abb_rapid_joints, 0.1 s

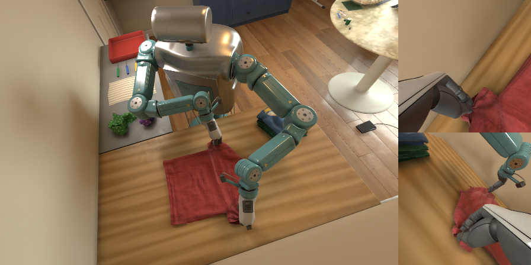R joints 92 -11 -89 105 47 -87 70, 358 179 19, -6 -6 -100, 71 69 -9, 0, tips 18 48 123, 20 62 124, 4 51 125. L joints 85 61 -72 94 44 -67 62, 651 402 19, 7 3 -100, -92 -39 -7, 0, tips 13 -40 124, 22 -48 125, 3 -51 126. Torso joints 151. Base. Camera 789 379 818, -46 -30 -83, -39 91 -12
T_ROB_R: MoveAbsJ [91.5,-11.4,-89.2,105.5,46.7,-87.0,70.5], vmax, fine, tool0;
T_ROB_R: g_MoveTo 0.0;
T_ROB_R: Set_thumb [18.0,47.9,122.9];
T_ROB_R: Set_index [20.5,61.5,123.7];
T_ROB_R: Set_middle [4.4,50.9,125.3];
T_ROB_L: MoveAbsJ [84.7,60.8,-71.8,93.8,44.1,-67.0,61.6], vmax, fine, tool0;
T_ROB_L: g_MoveTo 0.0;
T_ROB_L: Set_thumb [12.8,-40.5,124.5];
T_ROB_L: Set_index [21.7,-48.4,125.1];
T_ROB_L: Set_middle [2.6,-50.8,126.2];
Set_torso [151.4];
Set_base [0.0,0.0,0.0];

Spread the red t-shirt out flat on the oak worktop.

T_ROB_R: MoveAbsJ [91.8,-11.8,-88.1,105.1,49.9,-87.6,68.6], vmax, fine, tool0;
T_ROB_R: Set_thumb [20.8,80.5,102.1];
T_ROB_R: Set_index [19.9,42.5,115.9];
T_ROB_R: Set_middle [5.0,37.5,117.7];
T_ROB_L: MoveAbsJ [84.1,61.4,-71.8,95.0,41.5,-66.5,63.5], vmax, fine, tool0;
T_ROB_L: Set_thumb [20.7,-80.2,101.3];
T_ROB_L: Set_index [17.5,-22.5,110.0];
T_ROB_L: Set_middle [5.6,-35.1,117.4];
